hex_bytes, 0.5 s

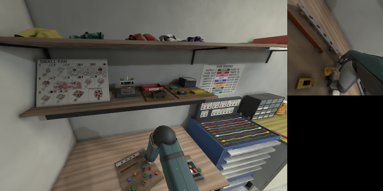R 16 863 569, 16 98 9, -49 0 87, 11, tips 18 28 106, 17 66 108, 6 44 74. Base. Camera 872, 0 39 92, 100 0 0

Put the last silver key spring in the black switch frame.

80480180E800800800F5B7FF84780580A7C7800800800800800800800
